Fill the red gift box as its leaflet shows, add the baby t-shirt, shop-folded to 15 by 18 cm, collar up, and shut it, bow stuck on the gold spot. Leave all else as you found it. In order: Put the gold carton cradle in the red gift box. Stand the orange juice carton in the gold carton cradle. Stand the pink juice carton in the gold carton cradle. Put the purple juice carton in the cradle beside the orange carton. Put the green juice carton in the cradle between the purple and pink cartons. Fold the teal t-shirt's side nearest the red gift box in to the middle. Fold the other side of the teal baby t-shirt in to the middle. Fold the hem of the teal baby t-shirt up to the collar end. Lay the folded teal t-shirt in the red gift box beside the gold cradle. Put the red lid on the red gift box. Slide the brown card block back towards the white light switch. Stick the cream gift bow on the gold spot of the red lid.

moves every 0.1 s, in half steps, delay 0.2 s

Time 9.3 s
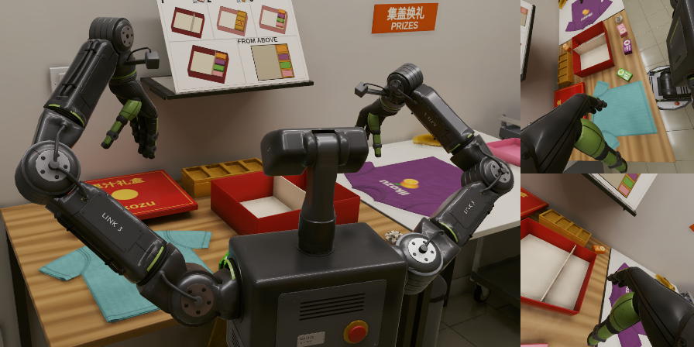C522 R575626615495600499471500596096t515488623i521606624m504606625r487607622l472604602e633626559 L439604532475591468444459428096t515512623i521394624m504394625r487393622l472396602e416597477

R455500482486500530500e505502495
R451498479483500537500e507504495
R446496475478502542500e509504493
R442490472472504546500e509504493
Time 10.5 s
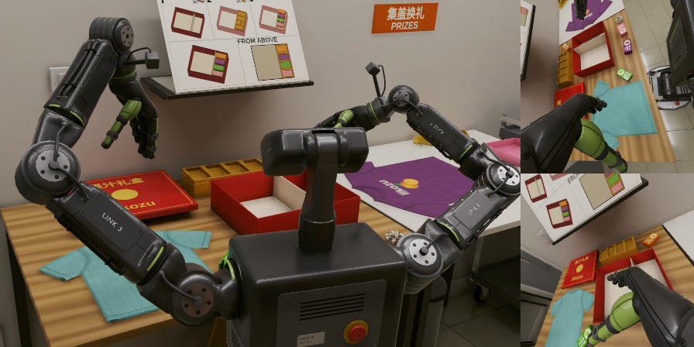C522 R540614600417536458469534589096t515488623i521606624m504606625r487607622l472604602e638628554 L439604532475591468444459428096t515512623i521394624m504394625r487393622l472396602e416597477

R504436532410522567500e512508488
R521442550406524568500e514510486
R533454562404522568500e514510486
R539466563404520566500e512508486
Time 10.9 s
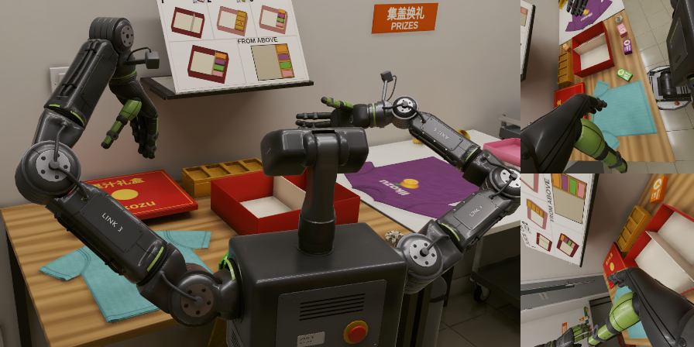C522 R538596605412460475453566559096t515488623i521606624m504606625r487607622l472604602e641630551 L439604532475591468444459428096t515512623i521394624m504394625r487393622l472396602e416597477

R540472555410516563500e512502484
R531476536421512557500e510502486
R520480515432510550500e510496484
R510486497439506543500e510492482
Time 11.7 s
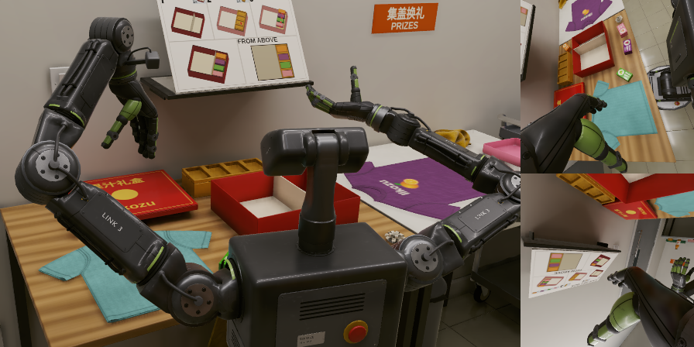C522 R550586621467431564410543498096t515488623i521606624m504606625r487607622l472604602e645629545 L439604532475591468444459428096t515512623i521394624m504394625r487393622l472396602e416597477

R522542529421522529500e493494509
R531540534424526531500e490496516
R534542530427526530500e488500518
R533546520429526530500e488502518
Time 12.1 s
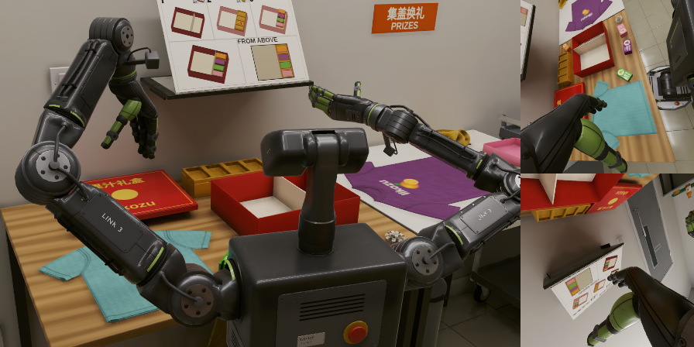C522 R554594625485465593403522493096t515488623i521606624m504606625r487607622l472604602e645628545 L439604532475591468444459428096t515512623i521394624m504394625r487393622l472396602e416597477

R529548506431526528500e487502520
R523548495433524526500e487502520
R520548485437522523500e488504518
R517546475440520518500e488504518
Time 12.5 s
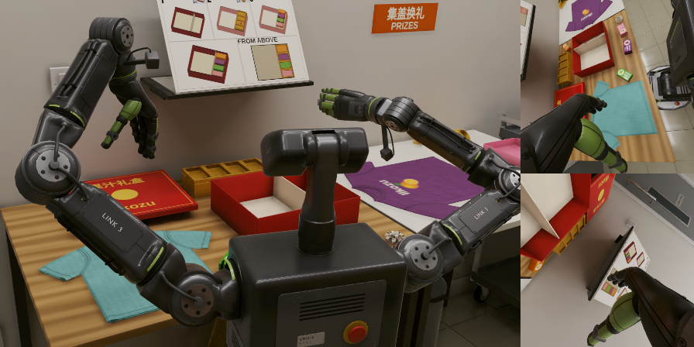C522 R562608629507523597400497508096t515488623i521606624m504606625r487607622l472604602e641628550 L439604532475591468444459428096t515512623i521394624m504394625r487393622l472396602e416597477

R514542468444516516500e488506518
R513536464447514513500e490506516
R511532462453514511500e490504514
R509528460457512508500e490506514
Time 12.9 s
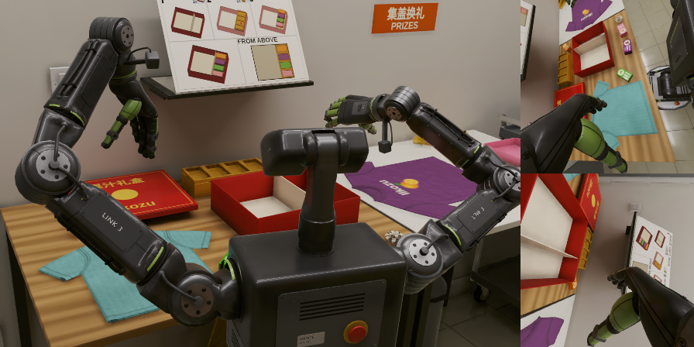C522 R566619623512564576403490524096t515488623i521606624m504606625r487607622l472604602e639629554 L439604532475591468444459428096t515512623i521394624m504394625r487393622l472396602e416597477

R509524462460510506500e491504511
R509518464464508505500e491504511
R509514466470508502500e493508511
R508512471476506501500e493506509
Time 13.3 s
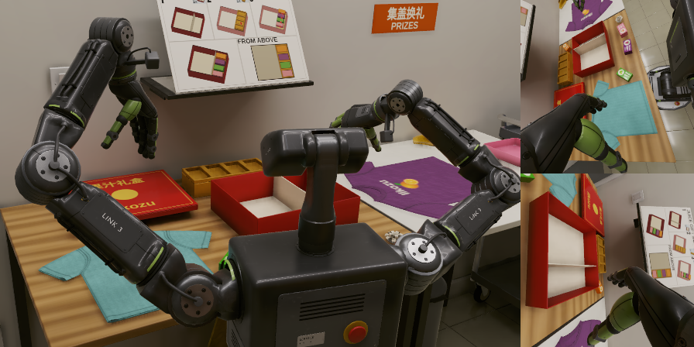C522 R568626615513583554406493533096t515488623i521606624m504606625r487607622l472604602e638630555 L438604532475591468444459428096t515512623i521394624m504394625r487393622l472396602e416597477

R505508477480504501500e495502507
R505504481484504500500e497502505
R504502487490502499500
R501500492494500501500
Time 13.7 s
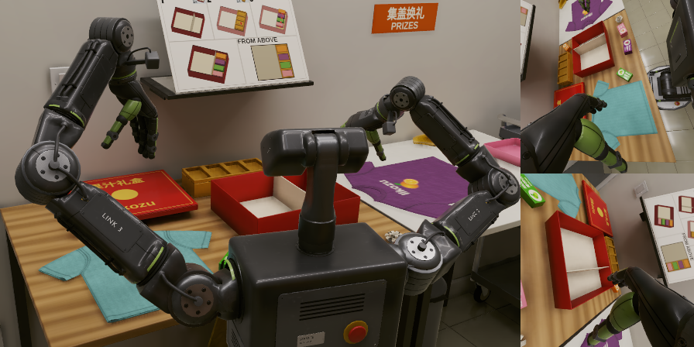C522 R570629608513593535408499538096t515488623i521606624m504606625r487607622l472604602e637632557 L439604532475591468444459428096t515512623i521394624m504394625r487393622l472396602e416597477

R499498496
hold
hold
hold
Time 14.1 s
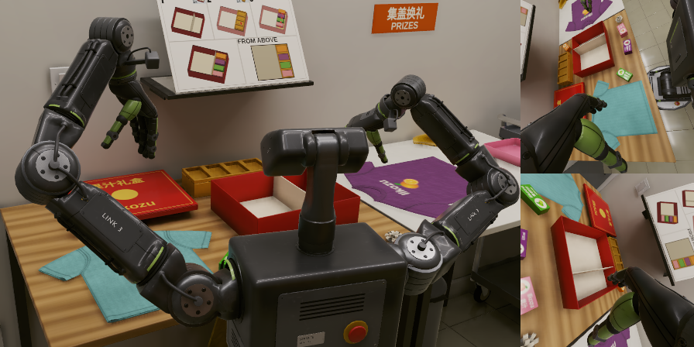C522 R570630606513594531408500539096t515488623i521606624m504606625r487607622l472604602e637632558 L439604532475591468444459428096t515512623i521394624m504394625r487393622l472396602e416597477

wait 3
B500499503
B499495511
B498489523
B498483535
R506498499 B497478546
B497473555
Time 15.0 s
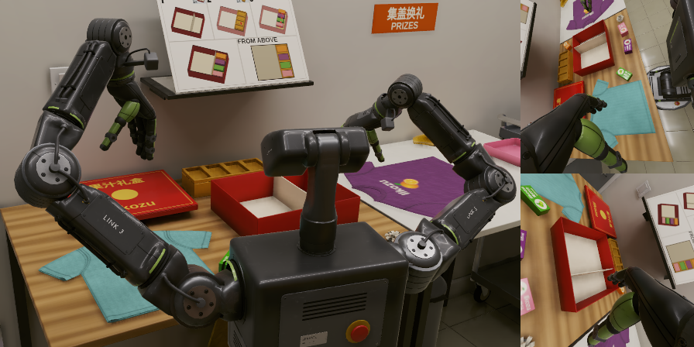C522 R567629608512594532407500536096t515488623i521606624m504606625r487607622l472604602e636632561 L438605529476591467446459426096t515512623i521394624m504394625r487393622l472396602e418597474

B496469563
B497466570
B497464575
B497463578
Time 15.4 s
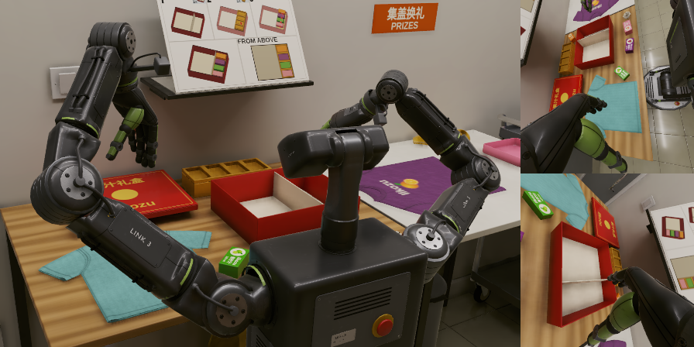C522 R556629615506594534402500518096t515488623i521606624m504606625r487607622l472604602e631632585 L444604514483591463461459417096t515512623i521394624m504394625r487393622l472396602e436597454

B496463578
B496463577
B496464574
B497467570
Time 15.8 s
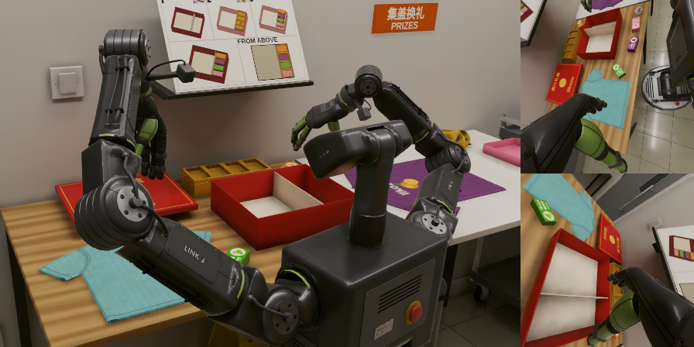C522 R540629621498594534400500495096t515488623i521606624m504606625r487607622l472604602e619632609 L454604497492591460481459411096t515512623i521394624m504394625r487393622l472396602e461597436

B497470563
B497474555
B497479545
B498484534
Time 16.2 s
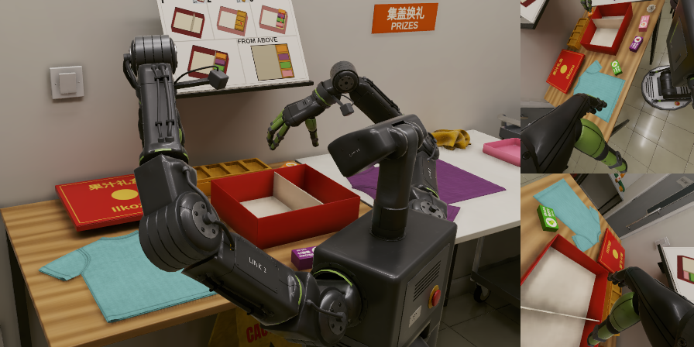C522 R525629624491594533403500475096t515488623i521606624m504606625r487607622l472604602e605632627 L466604485500591459500459409096t515512623i521394624m504394625r487393622l472396602e483597427

B498489522
B499495510
hold
hold
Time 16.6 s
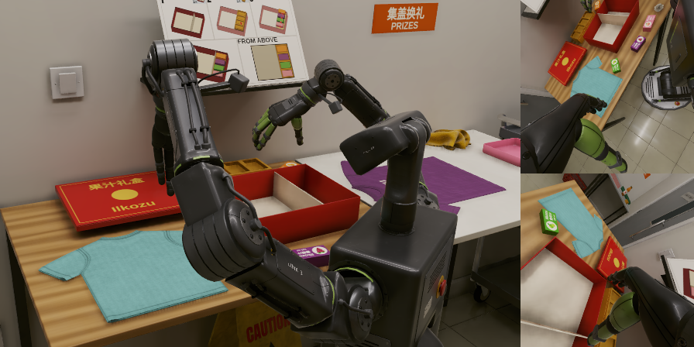C522 R518629624488594532406500466096t515488623i521606624m504606625r487607622l472604602e599632633 L472604480504591459508459409096t515512623i521394624m504394625r487393622l472396602e492597424

hold
hold
hold
R495506509502498502500t500502501i500499500m500499500r500498500l500499501
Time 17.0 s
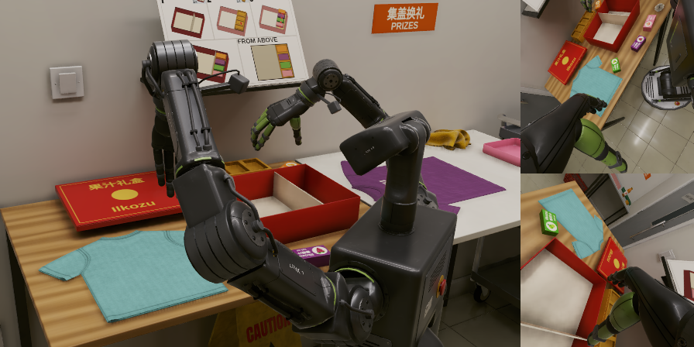C522 R517629623488594532406500466096t515488623i521606624m504606625r487607622l472604602e599632633 L471604479504591460508459409096t515512623i521394624m504394625r487393622l472396602e492597424

R486514516503496504500t500509502i500495501m500497500r500494500l500496502
R480522527505494505500t500504501i500495501m500495500r500495500l500497502
R473528536507492507500t500506501i500493501m500495500r500495500l500495503
R471530540507492509500t500503500m500495500r500495500l500499501
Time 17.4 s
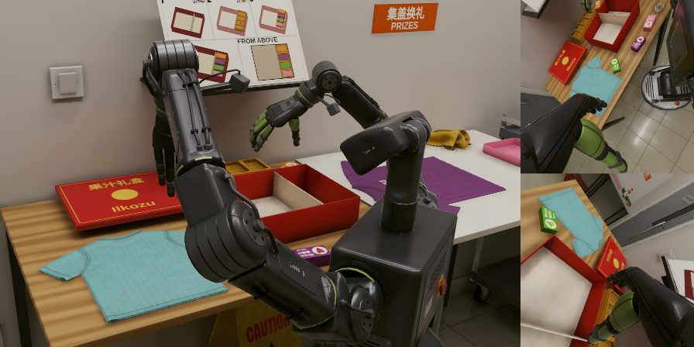C522 R516631625487593533406499465096t515491624i521604625m504605625r488604622l472603603e600633633 L471604480504591459508459409096t515512623i521394624m504394625r487393622l472396602e492597424

R471532540507492509500t500504500i500495500m500495500r500495500l501494503
R471532538507492509500t500503500i500496500m500495500r500495500l500497502
R471532538507492509500t500504500i500496500m500490500r500495500l500496502
R471530538507492509500i500496500m500495500r500495500l500496502
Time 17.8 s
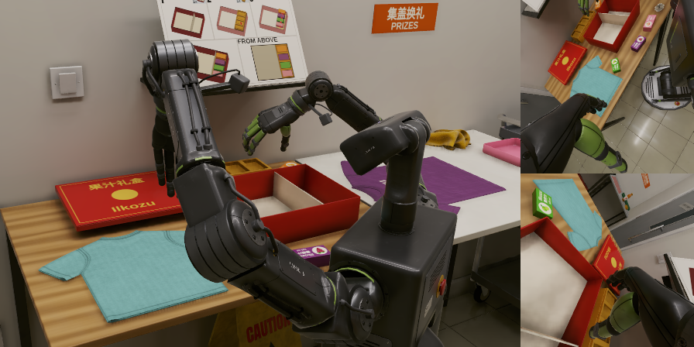C522 R510637634479591537409496459085t515497625i521596626m504599625r488597622l472598605e601637634 L471604480504591459508459409096t515512623i521394624m504394625r487393622l472396602e492597424

R471530538507492509500t500509500i500490500m500491500r500495500l500495502
R471532538507492509500t500509500i500496500m500495500r500495500
R471532540507492507500t500510500i500492500m500490500r500490500l500493501
R473530540505494507500t500502500i500496500m500495500r500495500l500495500
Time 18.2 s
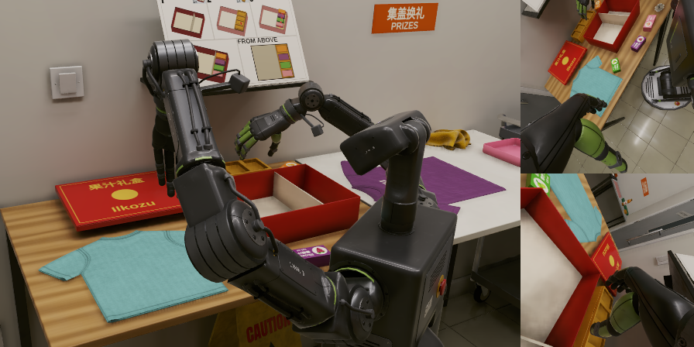C522 R502645644470587540412492453069t515504625i521587626m504589625r488591622l472591609e600642634 L471604480504591459508459409096t515512623i521394624m504394625r487393622l472396602e492597424

R473530540505496505500t500502500m500495500r500495500l500496500
R476532542503496504500t500502500i500495500m500495500r500495500l500496500e486506502
R476532542t500508500m500495500l500495500e486504500
R478530543t500508500i500495500m500495500r500495500
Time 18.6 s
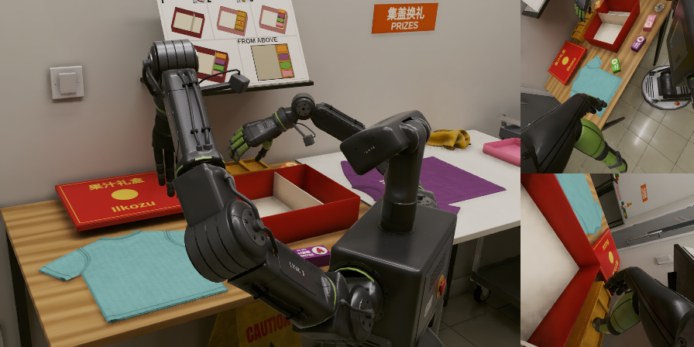C522 R497651652466584542414490450058t515510625i521583626m504582625r488584622l472585609e599644635 L471604480504591459508459409096t515512623i521394624m504394625r487393622l472396602e492597424

R478528545t500503500i500495500m500495500r500495500l500496500
R474520546496500499500t500504500i500495500m500496500r500495500l500495500
R474516548491500495500t500504500i500494500m500496500r500495500l500495500
R473512552489500493500l500496500
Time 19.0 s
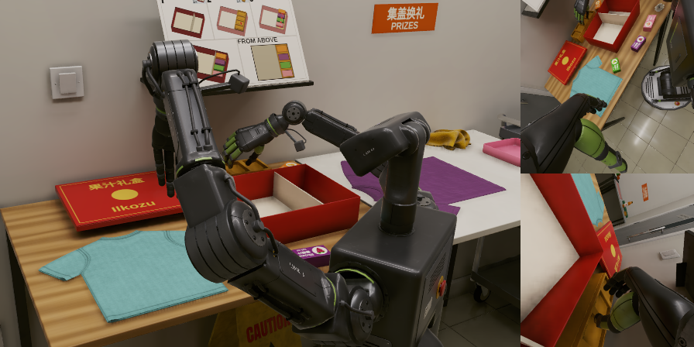C522 R491659663465584541415489449044t515517625i521576626m504575625r488577622l472579609e591646635 L471604480504591459508459409096t515512623i521394624m504394625r487393622l472396602e492597424

R473508552489500493500t500504499r500497500l500497500
R478502542491502495500t500514497i500492498m500496499
R486500530494502497500t500505499i500497499m500499500
R494498515t500499500i500501500
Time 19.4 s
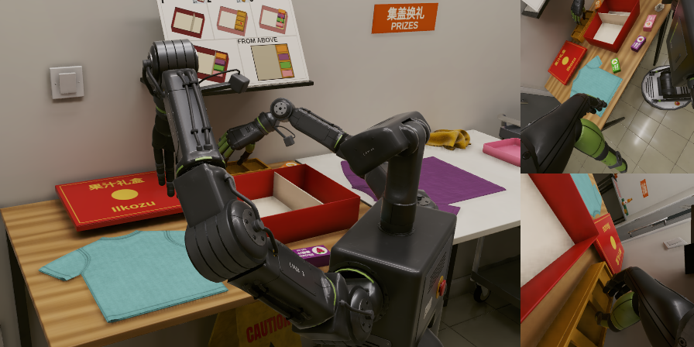C522 R486662673468588535415489449036t515521625i521571626m504572625r488572622l472574609e580645634 L471604480504591459508459409096t515512623i521394624m504394625r487393622l472396602e492597424

R501496504500500498500
hold
R502498498500500500500
hold
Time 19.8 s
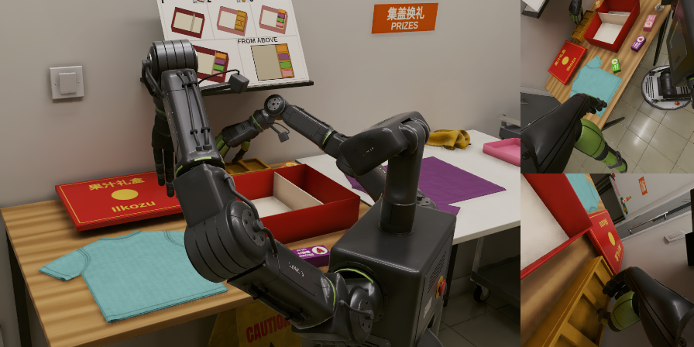C522 R483663677470590532414489450031t515524624i521570625m504571625r488571622l472573609e572643632 L471604480504591459508459409096t515512623i521394624m504394625r487393622l472396602e492597424

R502502500
R502506500
R502512500
R502516500
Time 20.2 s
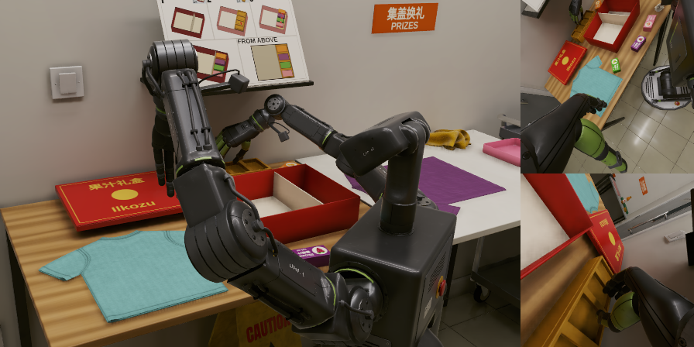C522 R484663677470590532414489450033t515523624i521571625m504571625r488571622l472573609e572643632 L471604480504591459508459409096t515512623i521394624m504394625r487393622l472396602e492597424

R502518500
R502520500
R500516500
R500508498
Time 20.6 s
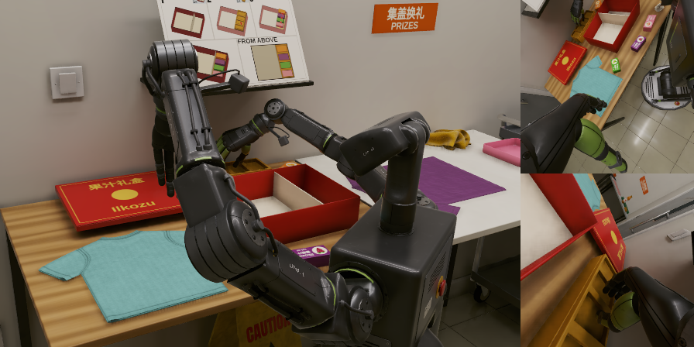C522 R484667677470590532414489450033t515523624i521571625m504571625r488571622l472573609e573645632 L471604480504591459508459409096t515512623i521394624m504394625r487393622l472396602e492597424

R500508498
Rt501500501
hold
hold
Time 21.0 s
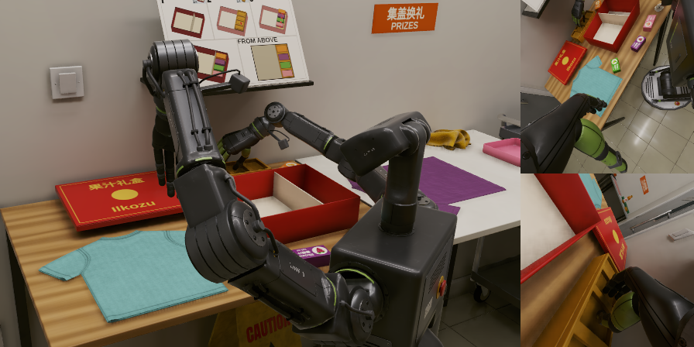C522 R484668677470590532414489450033t514523624i521571625m504571625r488571622l472573609e574646632 L471604479504591460508459409096t515512623i521394624m504394625r487393622l472396602e492597424

Rt501504500i500495500m500495500r500495500l500495500
Rt501505500
Rt501505500i500495500m500495500r500495500l500495500
Rt502505500i500495500m500495500r500495500l500495500
R500506500t502505500i500495500m500495500r500495500l500495500
Rt502505500i500495500m500495500r500495500l500494500
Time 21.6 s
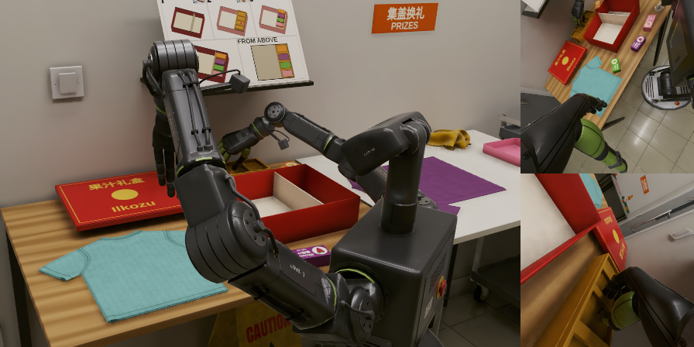C522 R484669677470590532414489450025t513526624i521566625m504566625r488567622l472568609e574646632 L471604480504591459508459409096t515512623i521394624m504394625r487393622l472396602e492597424

Rt502505500i500500499m500495500r500495500l500494500
Rt502505500m500495500r500495500l501494500
Rt502506500i500501500m500497500r500495500l501494500
Rt502506500m500500499r500495500l500494500
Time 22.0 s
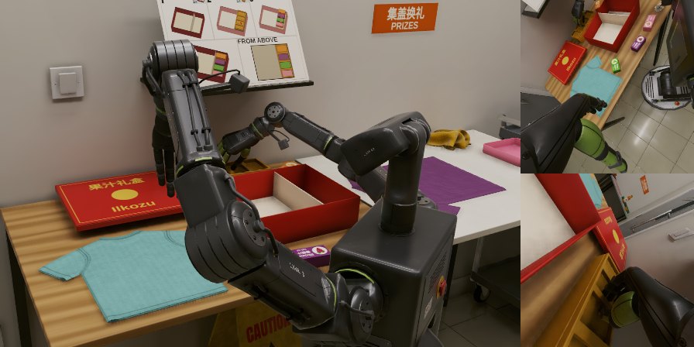C522 R484669677470590532414489450016t513530625i521564625m504560626r488560622l472561609e574646632 L471604479504591459508459409096t515512623i521394624m504394625r487393622l472396602e492597424

Rt502507499i500501500r500495500l500495500
Rt502507500r500495500
Rt502506500
Rt502503499i500498500r500504500l500506500
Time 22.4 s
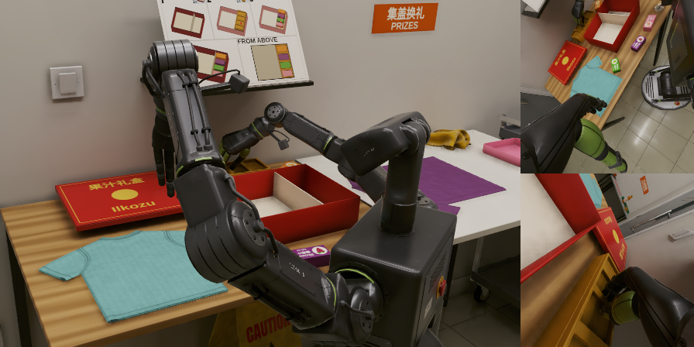C522 R484669677470590532414489450012t513535625i521565625m504560625r488554622l472554609e574646632 L471604480504591459508459409096t515512623i521394624m504394625r487393622l472396602e492597424

Rt503509497i500495499m500496499
Rt503515494i500491498m500494498
Rt503516494
Rt503517494i500491498m500494498l500499500
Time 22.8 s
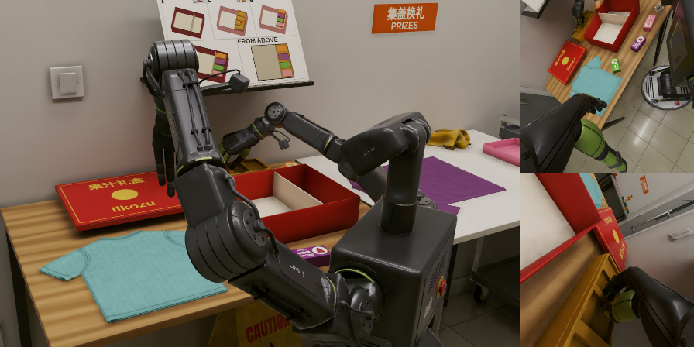C522 R484669677470590532414489450011t513537625i521565625m504561625r488555622l472557609e574646632 L471604480504591459508459409096t515512623i521394624m504394625r487393622l472396602e492597424

Rt503516494l500499500
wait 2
R500502498
R501498496
R503492494
R505486491
R505480491500502500500t502510497i499493498m501495498
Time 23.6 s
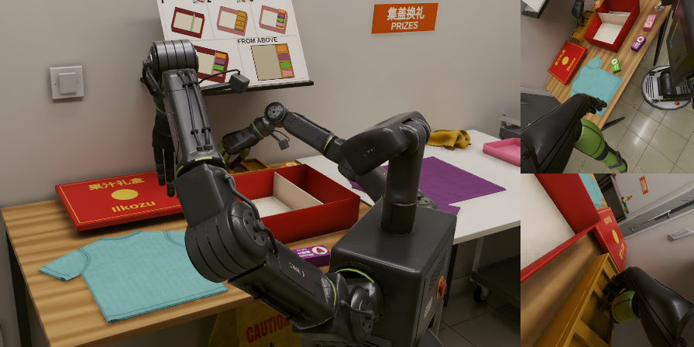C522 R484669677470590532414489450008t514539624i521563625m504560625r488557622l472558609e574646632 L471604480504591459508459409096t515512623i521394624m504394625r487393622l472396602e492597424

R505482489t501503499i499495498r500499500
R503486492t501498501i500501500m500501501
R503488495t501499500i500501500l500499500
Rt500496502i500500501m499498501r500495500l500495500
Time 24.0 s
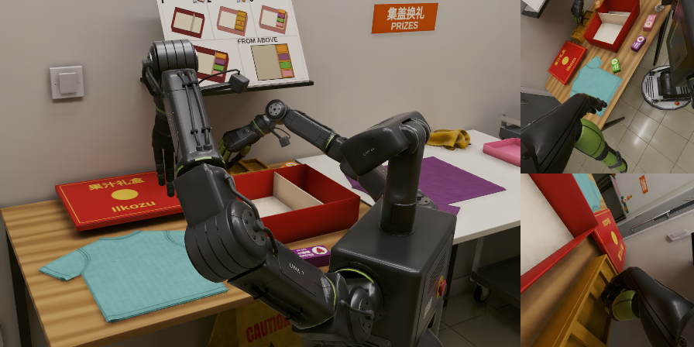C522 R484666675470590532414489451000t515546622i521558624m505556624r488556622l472558609e575645633 L471604480504591459508459409096t515512623i521394624m504394625r487393622l472396602e492597424

Rt500497503m500496501
R502496498i500498501
Rt500500501i500497501m500496500
Ri500496500
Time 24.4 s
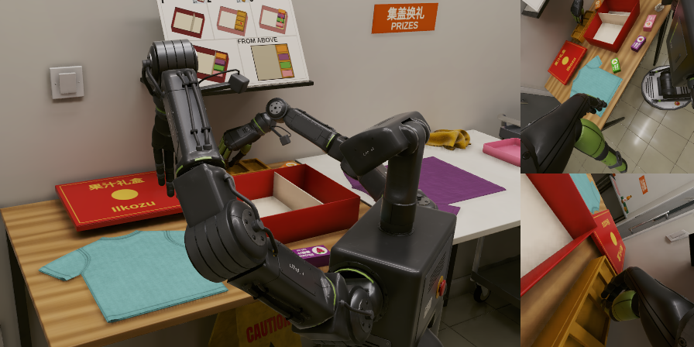C522 R485665675470590532414489451000t515543624i521559625m504554625r488552622l472554609e576645633 L471604480504591459508459409096t515512623i521394624m504394625r487393622l472396602e492597424

Ri500495500
Ri500494500
Rt500502499i500499499
R500496500502502498500t501510497i500496498m500497499
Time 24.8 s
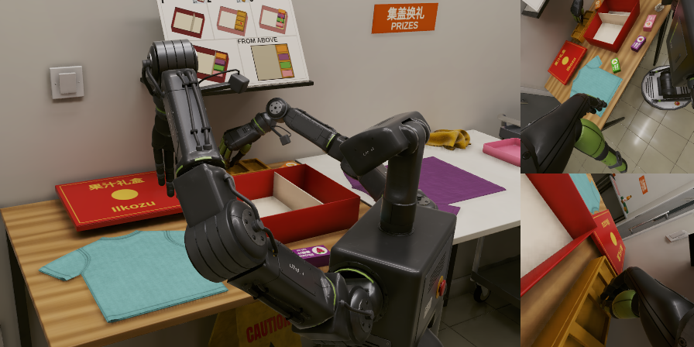C522 R485665675470590532414489451000t515543625i521555626m504551625r488551622l472553609e576645633 L471604480504591459508459409096t515512623i521394624m504394625r487393622l472396602e492597424

R493492505507504489500t501514495i500494497m501496498
R487490508508506485500t500505498i500498499m500498499
R490492503507506491500t500503499
hold
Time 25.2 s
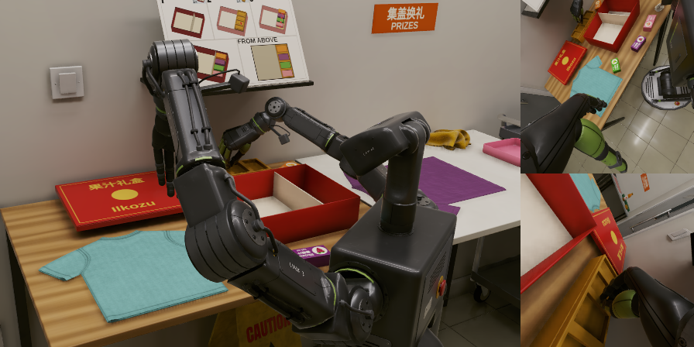C522 R484664676474590534413493452000t515545624i521554625m504550625r488551622l472553609e573644632 L471604480504591459508459409096t515512623i521394624m504394625r487393622l472396602e492597424

R504496499500500500500
hold
hold
hold
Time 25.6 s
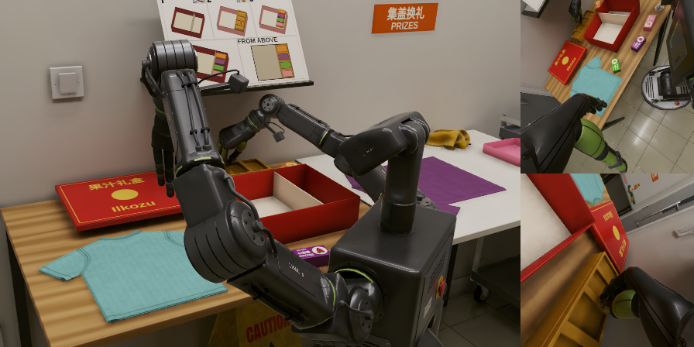C522 R483664676479591537411498454000t515544624i521554625m503550625r488551622l472553609e571642631 L471604480504591459508459409096t515512623i521394624m504394625r487393622l472396602e492597424

hold
R502496498
hold
hold
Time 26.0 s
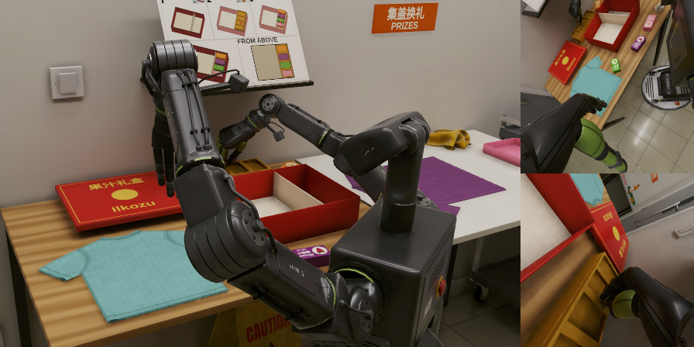C522 R483664676478591536412498453000t515544624i521554625m503550625r488551622l472553609e570642631 L471604480504591459508459409096t515512623i521394624m504394625r487393622l472396602e492597424

hold
Rt500501500i499502501m501498499
Rt500486503i500517504m501492489r500496497l501498499
Rt499470504i499532503m502487471r503484478l507489490
Rt498456501i497542499m504493457r503484457l510482471
Rt501457496i496531496m501502463r502495454l506487458
Rt501470495i495521495m499504481r499505467l500498463
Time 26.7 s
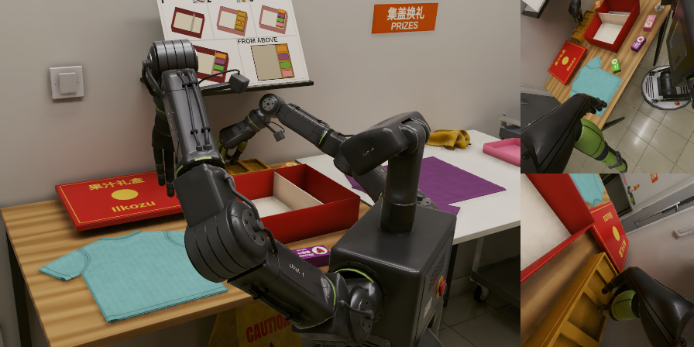C522 R483664676478591536412498453029t514517628i520585629m507538596r491535599l479541598e570642631 L471604480504591459508459409096t515512623i521394624m504394625r487393622l472396602e492597424

Rr499506486l498504480
Rm500501497l499503493
Rl500501497
Rt500508501i500493501
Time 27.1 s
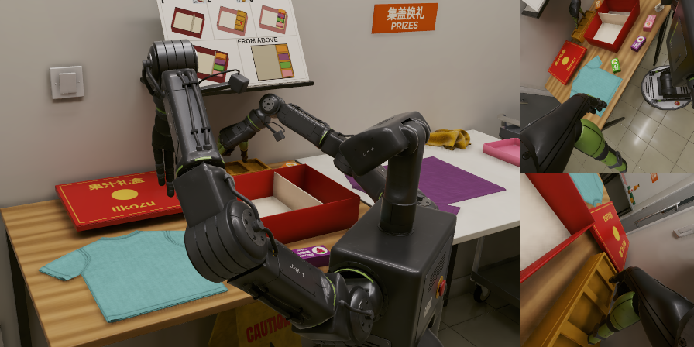C522 R483664676478591536412498453070t515488623i515604624m506542576r490540566l479539561e570642631 L471604480504591459508459409096t515512623i521394624m504394625r487393622l472396602e492597424

Rt500511501i500488501
Rt500515501i500488501
Rt500512500
Rt500513500i500492499
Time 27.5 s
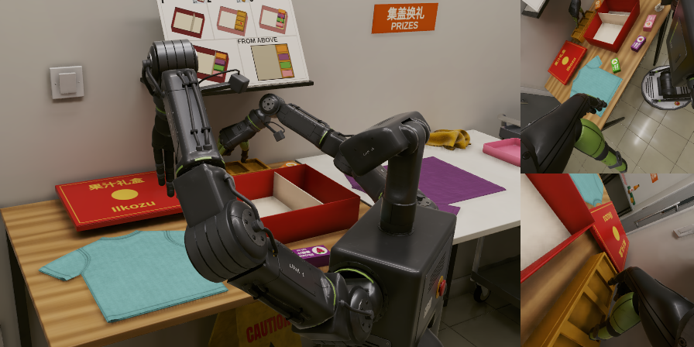C522 R483664676478591536412498453057t515497624i515594627m506543574r490540566l479539560e570642631 L471604480504591459508459409096t515512623i521394624m504394625r487393622l472396602e492597424

Rt500513500i500490499
Rt500513500i500490500
Rt500511500i500488500
Rt500509500i500488500
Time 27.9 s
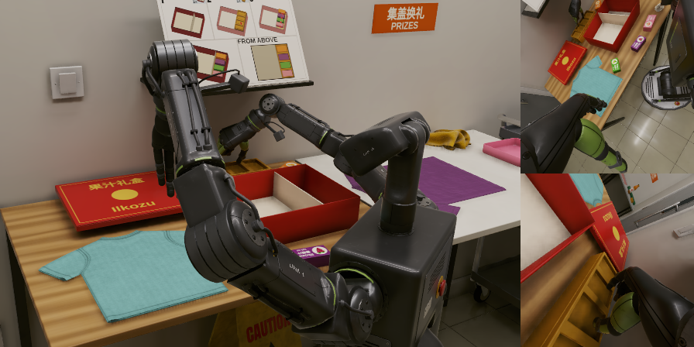C522 R483664676478591536412498453033t515514624i515582625m506543574r490540566l479539559e570642631 L471604480504591459508459409096t515512623i521394624m504394625r487393622l472396602e492597424

Rt500499500i500498500
Rt501506499i501493499m500500498r500500498l500500499
Rt500503500i500497500m500501500r500500499l500499500
Rr500500501
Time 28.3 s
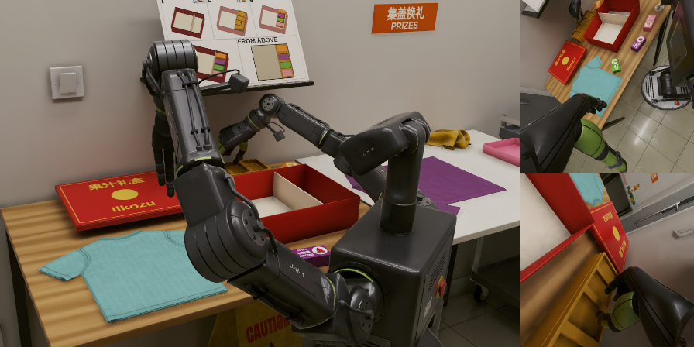C522 R483664676478591536412498453023t515520624i515573625m506543574r490540566l479539559e570642631 L471604480504591459508459409096t515512623i521394624m504394625r487393622l472396602e492597424

Rt500503500i500497500m500500501r500500501l501500500
Rt501510498i501489498m500500498r500500498l501501498
Rt499500500i499500500m500500501r499500500l500501500
Rt499497500m500500501r500500501l500500501
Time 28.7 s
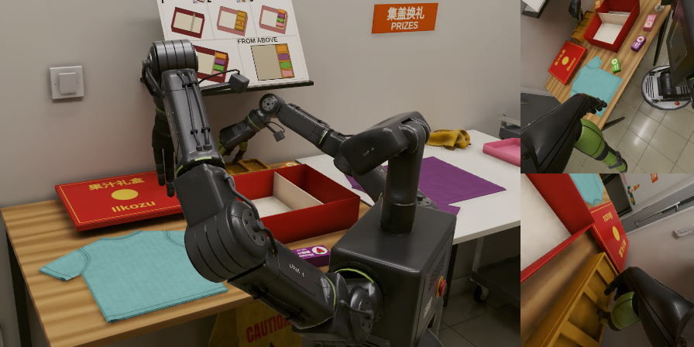C522 R483664676478591536412498453016t515525624i516568625m506544574r490540566l479539559e570642631 L471604480504591459508459409096t515512623i521394624m504394625r487393622l472396602e492597424

Ri499506501r500500501
hold
hold
R502500498
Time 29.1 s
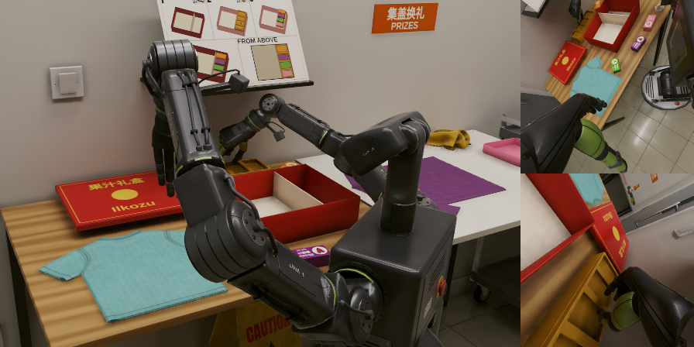C522 R483664676478591536412498453017t515524624i515569625m507544574r490540566l479539560e570642631 L471604480504591459508459409096t515512623i521394624m504394625r487393622l472396602e492597424

R502506498502502498500
R502510498
R501514496502502498500
R501516496501502496500
R502516498503502495500
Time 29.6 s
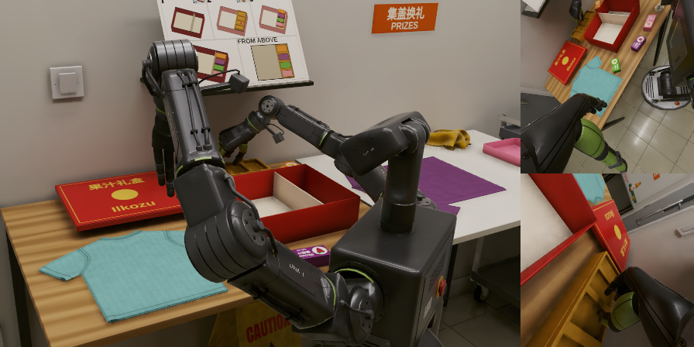C522 R483666676480591537411499455017t515524624i515569625m507544574r490540566l479539560e571643631 L471604480504591459508459409096t515512623i521394624m504394625r487393622l472396602e492597424

R500512498
R500508498502500498500
hold
hold
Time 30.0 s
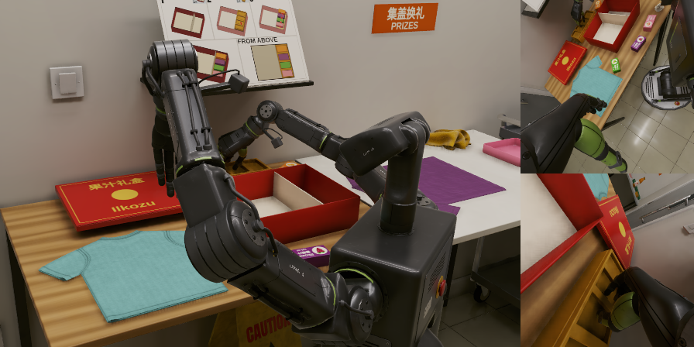C522 R483669676483590539410502455017t515524624i515569625m507544574r490540566l479539560e571644632 L471604480504591459508459409096t515512623i521394624m504394625r487393622l472396602e492597424

hold
Rt500504500i500496500
hold
Ri500495500
Rt500503501i500494500
